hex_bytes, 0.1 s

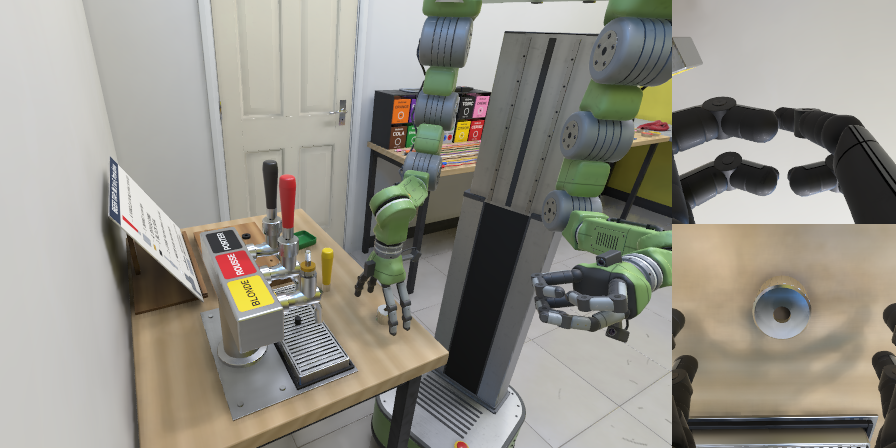R 129 561 700, 0 100 0, 47 0 -88, 126, tips 19 -73 147, 18 73 147, -18 73 147, -18 -73 147. L 296 320 394, -91 16 -39, 32 -35 -88, 0, tips 0 0 147, 18 -11 108, -18 -11 108, -18 11 108. Base. Camera 605, 2 45 89, 100 -4 0

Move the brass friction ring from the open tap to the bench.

80080877280080080024C8008168038007C38018007C380180083D801800800800800800800FFF800800800800800800800800800800800800800800800
